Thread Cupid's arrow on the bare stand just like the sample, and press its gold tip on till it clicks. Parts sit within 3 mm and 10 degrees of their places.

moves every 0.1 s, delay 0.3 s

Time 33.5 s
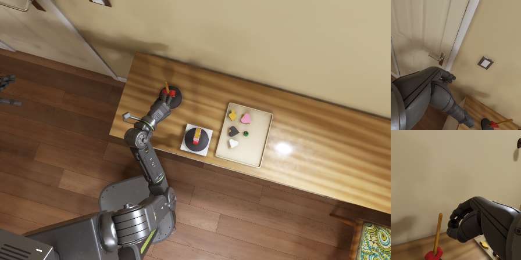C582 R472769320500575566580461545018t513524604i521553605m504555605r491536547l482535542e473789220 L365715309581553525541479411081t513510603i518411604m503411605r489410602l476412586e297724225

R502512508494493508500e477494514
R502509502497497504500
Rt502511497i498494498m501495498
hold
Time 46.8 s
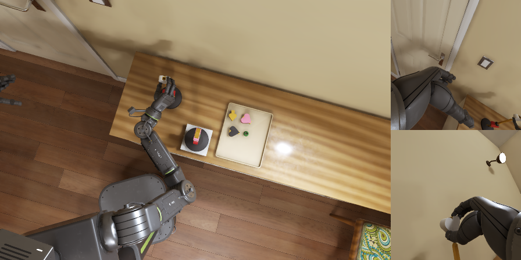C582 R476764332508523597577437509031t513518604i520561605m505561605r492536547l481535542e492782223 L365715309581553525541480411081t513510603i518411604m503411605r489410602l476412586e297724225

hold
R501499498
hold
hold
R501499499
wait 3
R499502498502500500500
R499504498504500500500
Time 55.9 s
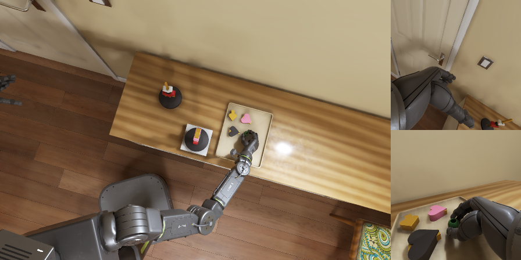C582 R567832290480568570589483542018t514524604i520554605m505556605r492534552l482533546e510771202 L365715309581553525541479411081t513510603i518411604m503411605r489410602l476412586e297724225

R472477483496505488500
R459476476495507485500m500493497r500501498l500501499e504478449
R449475471495508484500t500514496i499494498m500492497e499478449
R442475468496508484500t500515495i499493498m500491497e490484453
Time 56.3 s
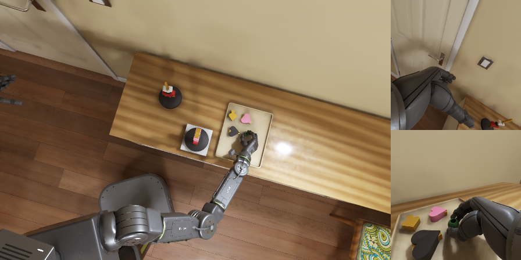C582 R565829288484570570590480540018t514524604i519555605m505556605r492534549l482534544e512769196 L365715309581553525541479411081t513510603i518411604m503411605r489410602l476412586e297724225

R439476467496508484500t500516495r499501499l500501499e480493457
R437478468496507485500e473500461
R437479469496506486500t501516495m500491496e467506465
R437479471497506486500e463509469
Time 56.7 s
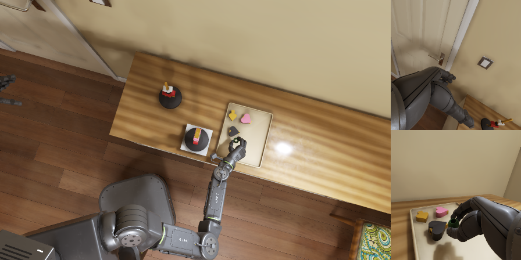C582 R552823281501575566588468534018t513524604i519554605m505555605r492535548l482534543e512762178 L365715309581553525541479411081t513510603i518411604m503411605r489410602l476412586e297724225

R436479473499506487500e459510473
R435479477500505488500e460510479
R434479482501504490500e471508487
R434478490503502492500e475511495
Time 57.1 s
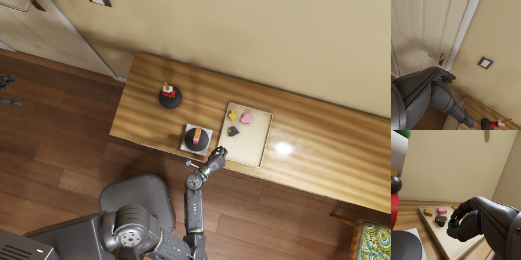C582 R529814268523576561583453528018t513525604i519554605m505555605r491535547l482535543e502763166 L365715309581553525541479411081t513510603i518411604m503411605r489410602l476412586e297724225

R435477501506500495500e475515501
R440474514508498499500e475521509
R448472529510496503500e480524519
R459470542511493507500e487527528
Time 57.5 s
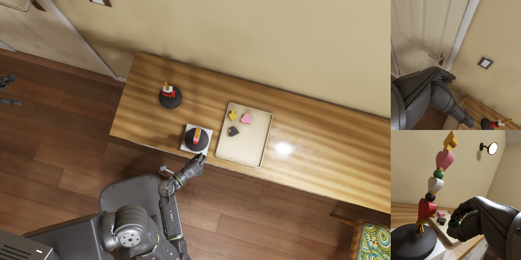C582 R507807261536572559578442524018t513525604i519554605m505555605r491535547l482535543e490766160 L365715309581553525541479411081t513510603i518411604m503411605r489410602l476412586e297724225

R470470551511492509500e493527537
R479469557510491511500e498527544
R485468560508491512500e501526551
R489467561506491512500e503523557
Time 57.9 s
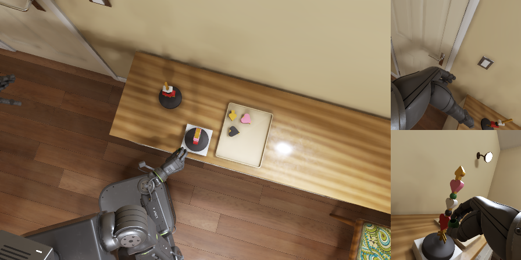C582 R490799267534567566578441520018t513525604i519554605m505555605r491535547l482535543e483774165 L365715309581553525541479411081t513510603i518411604m503411605r489410602l476412586e297724225

R492466561505492511500e498522560
R494466561503492511500
R495465561502493511500
R495464561500493511500e489510572
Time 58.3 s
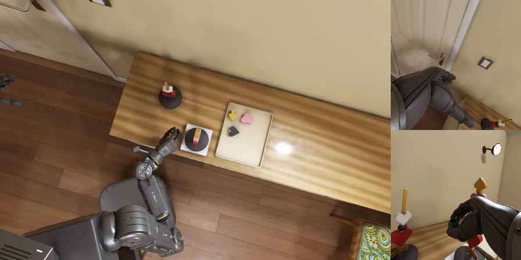C582 R481787290517563576584450522018t513525604i519554605m505555605r491535547l482535543e482783181 L365715309581553525541479411081t513510603i518411604m503411605r489410602l476412586e297724225

R495463560499493511500e478506573
R495465557497493511500e478500572
R495470552496494511500e475495568
R495480542494494510500e478493556
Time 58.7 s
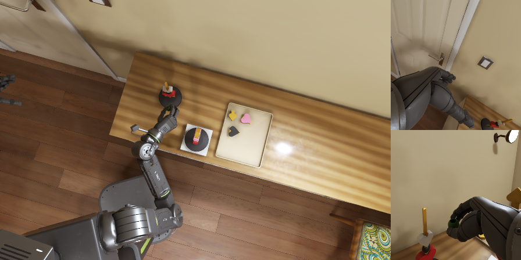C582 R478776311502562578588461528018t513525604i519554605m505555605r491535547l482535543e480788204 L365715309581553525541479411081t513510603i518411604m503411605r489410602l476412586e297724225

R496494528493494510500
R498502515494495508500
R500503506
Rt501514496i500495499m499493498r500501500
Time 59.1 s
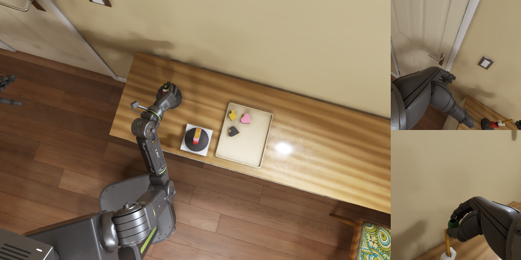C582 R476766329488566575590474536018t513525604i519554605m505555605r491535547l482535543e472788226 L365715309581553525541479411081t513510603i518411604m503411605r489410602l476412586e297724225

R500500500t500511497i500496499m499494498
hold
hold
hold
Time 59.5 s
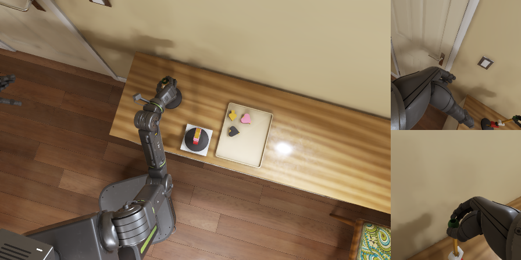C582 R475767333481568570589483541018t513525604i520554605m505555605r491536547l482535543e470787231 L365715309581553525541480411081t513510603i518411604m503411605r489410602l476412586e297724225

hold
R501500499
hold
R501500499
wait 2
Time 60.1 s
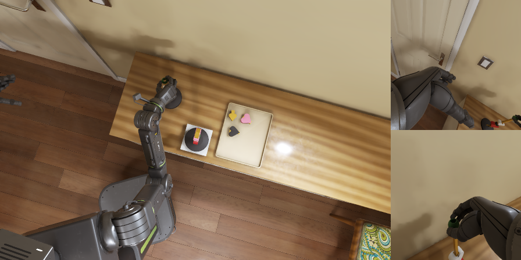C582 R475767333481568570589483541018t513525604i520554605m504556605r491536547l482535543e470787231 L365715309581553525541479411081t513510603i518411604m503411605r489410602l476412586e297724225

R500501498503500499500
R500504497505500498500
R500506497e503503489
R500508498503500499500e506501491
R500511499e506501493
R500516499e505501492
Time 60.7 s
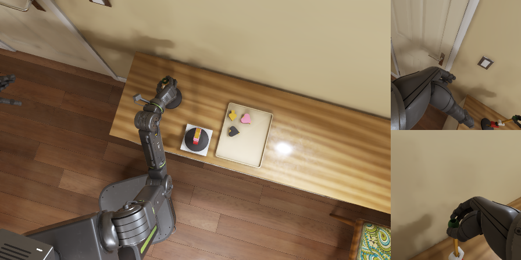C582 R475767333481567571589481541018t513525604i520554605m504556605r491536547l482535543e470787230 L365715309581553525541479411081t513510603i518411604m503411605r489410602l476412586e297724225

R500524499e507502489
R500532498e505502486
R500538498e501503484
R501538498e498503486
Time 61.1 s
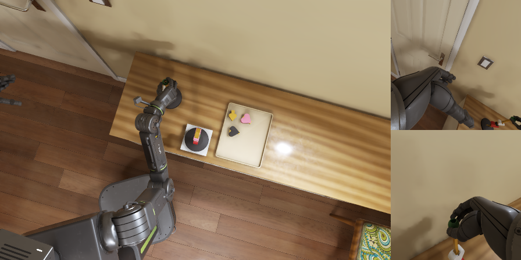C582 R475772333482565574589479540018t513525604i520554605m504556605r491536547l482535543e472788227 L365715309581553525541479411081t513510603i518411604m503411605r489410602l476412586e297724225

R500532499e502501490
R500525499t500508498i500497499m500495498e504500494
R500515499t500503500i500499500m500498500
Rt500499500i500501500m500501500
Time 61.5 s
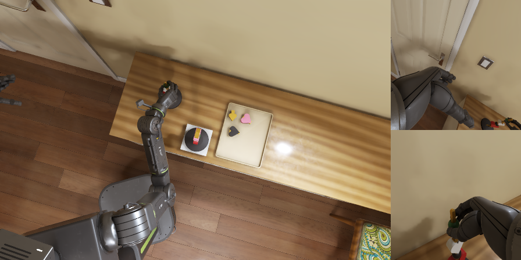C582 R475784333482565574589479540018t513525604i520554605m504556605r491536547l482535543e473789221 L365715309581553525541479411081t513510603i518411604m503411605r489410602l476412586e297724225

Rt500499500i500502500m500501500
Rt500499500i500502500m500502500
Rt500498500i500503500m500502500
Rt500494500i500505500m500505500r500499501l500499501
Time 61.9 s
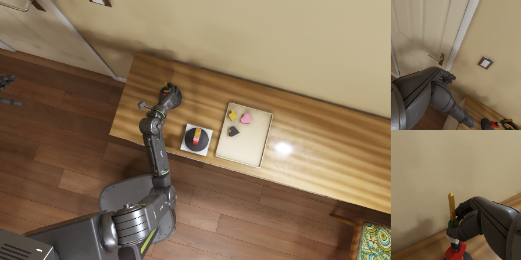C582 R475790333482565574589479540020t513523605i520555605m504556606r491536547l482535543e474789219 L365715309581553525541479411081t513510603i518411604m503411605r489410602l476412586e297724225

Rt500493500i500506500m500506500r500500503
Rm501504500r500500504l500498504
Rr500499503l500499503
Rr500497504l501499505
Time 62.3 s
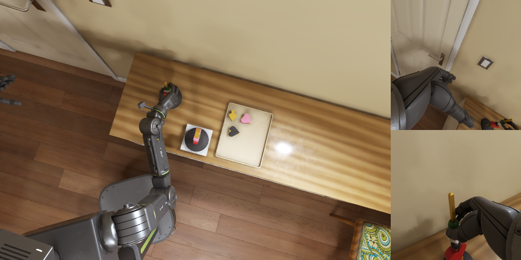C582 R475790333482565574589479540026t513520605i520559605m504560606r491536547l482535543e474789219 L365715309581553525541479411081t513510603i518411604m503411605r489410602l476412586e297724225

R501498494i499501500r500498503
R503495486500499500500l501500503
R506490476500497499500t500495500i500505500m500505500r500500502
R508486466500495498500t499489500i500510500m500510500l500500501
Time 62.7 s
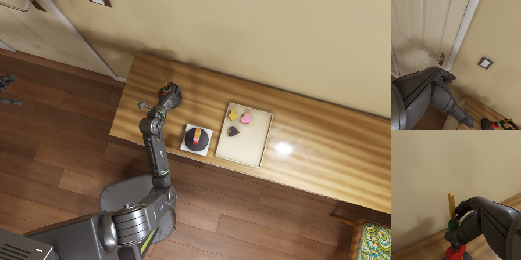C582 R475790333482565574589479540035t513515605i520563605m505563606r491534552l482533547e474789219 L365715309581553525541479411081t513510603i518411604m503411605r489410602l476412586e297724225

R509478458500492496500i500510500m500510499e531493465
R509468453500489494500i500506500e540487462
R508456460499486491500m500502500e549480474
R508446474498484489500e556474494
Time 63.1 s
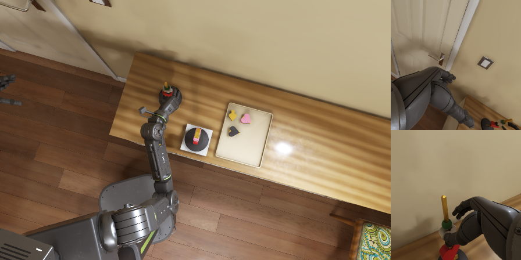C582 R476788328481565573588478542041t513513605i520566605m505566606r492533555l482533550e478789213 L365715309581553525541479411081t513510603i518411604m503411605r489410602l476412586e297724225

R512442493495483487500e561466518
R521443511492484485500e563458537
R534452522489487484500e559451543
R546462526486490484500
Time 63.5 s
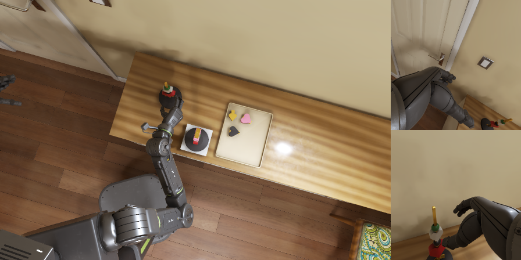C582 R480775313476568569578471555057t512504605i520574605m505574605r492533555l482533550e493783203 L365714308581553525541480411081t513510603i518411604m503411605r489410602l476412586e297724225

R555475524485492485500
R560486520484493486500
R563498515484494486500
R564507511484494486500
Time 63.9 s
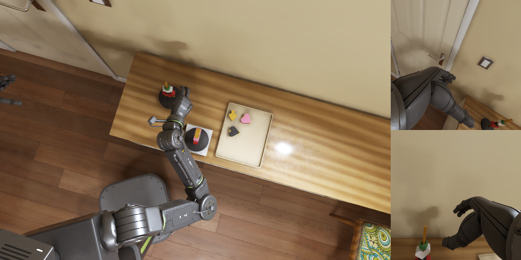C582 R490759318479580557562466571057t512504605i520574605m505574605r492533555l482533550e514768216 L365715309581553525541479411081t513510603i518411604m503411605r489410602l476412586e297724225

R563516506485493486500e517470502
R561523502485493485500
R559530498486493485500
R556535494487492484500
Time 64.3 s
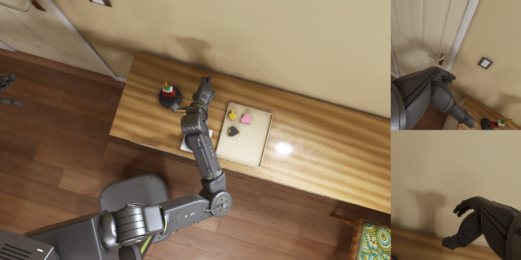C582 R512757324490592538550471582057t512504605i520574605m505574605r492533555l482533550e524753221 L365715309581553525541480411081t513510603i518411604m503411605r489410602l476412586e297724225

R552540491487491484500
R549544488488490483500
R544548485488490483500
R540552483489489483500
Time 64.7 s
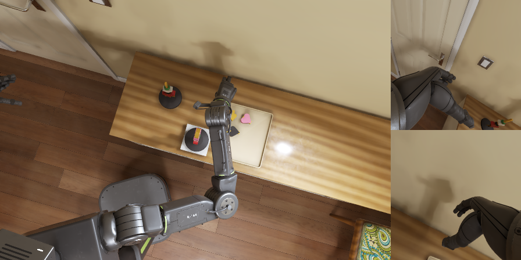C582 R533766325503598522537479590057t512504605i520574605m505574605r492533555l482533550e528746220 L365715309581553525541479411081t513510603i518411604m503411605r489410602l476412586e297724225

R534555481490489483500e502497496
R529557480490488482500e500500496
R522558479491488482500e498505497
R516559479491488482500
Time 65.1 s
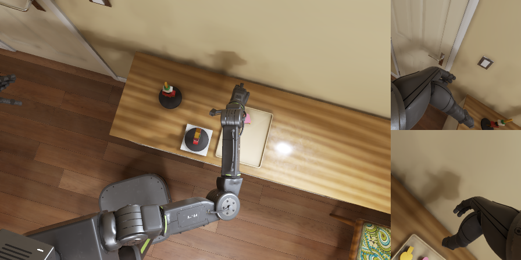C582 R549782321520597509522486597057t512504605i520574605m505574605r492533555l482533550e529744219 L365715309581553525541479411081t513510603i518411604m503411605r489410602l476412586e297724225

R509557480492489484500
R503552482494492488500
R500544486496495493500
R500534490
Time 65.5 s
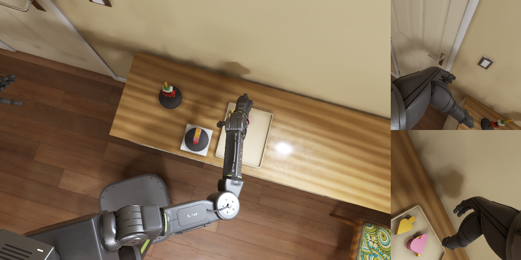C582 R559803314540592503505494600057t512504605i520574605m505574605r492533555l482533550e528746218 L365715309581553525541479411081t513510603i518411604m503411605r489410602l476412586e297724225

R501522494
R501511496
R500503498
hold
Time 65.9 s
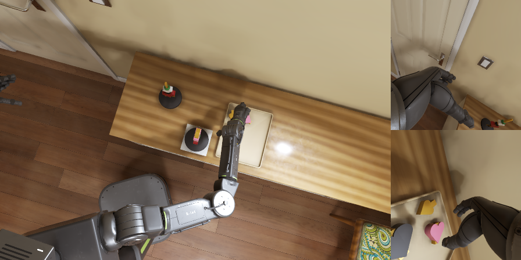C582 R561818309549587501498500600057t512504605i520574605m505574605r492533555l482533550e525752218 L365715309581553525541479411081t513510603i518411604m503411605r489410602l476412586e297724225

hold
hold
hold
hold
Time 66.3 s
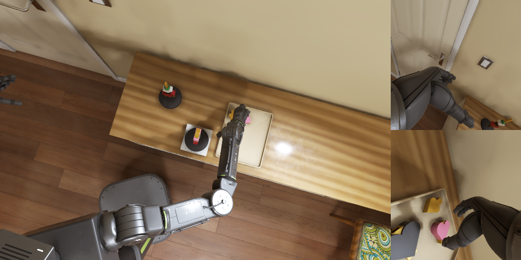C582 R561822308549587501497500600057t512504605i520574605m505574605r492533555l482533550e524754218 L365715309581553525541479411081t513510603i518411604m503411605r489410602l476412586e297724225

R499498499
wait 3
R504505499501500499500
R509511499
R512517499
R513519499t501503500i500497500m500497500
R510518499t501504500i500498500m500498500
R506514499t501510500i500495500m500495499r500501498l500500498
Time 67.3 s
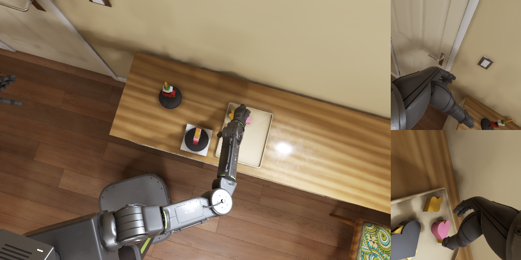C582 R562824308550587502497500600057t512504605i520574605m505574605r492533555l482533550e523754219 L365715309581553525541479411081t513510603i518411604m503411605r489410602l476412586e297724225

R502509498t500503500i500496500m500496500r500501500l501500500
R501504498t500506500i500491500m500491500r500500501
Ri500490500m500490500l500500501
Ri500495500m500495500
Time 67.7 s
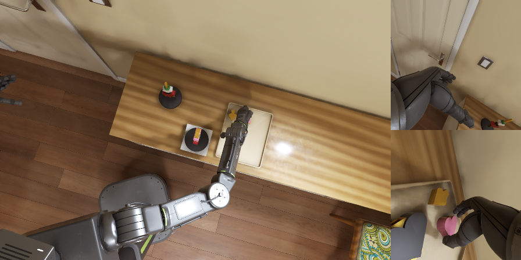C582 R566830309550587502497499600050t513509605i520571605m505571605r492534555l482533550e521756224 L365715309581553525541479411081t513510603i518411604m503411605r489410602l476412586e297724225

R499499499t500505499i500499499m500499499
Rt501516497i499496499m500496498r500500498l500500498
Rt502523495i499491498m500492497l501500498
Rt502522495i499489498m500490497r500500497l501500498
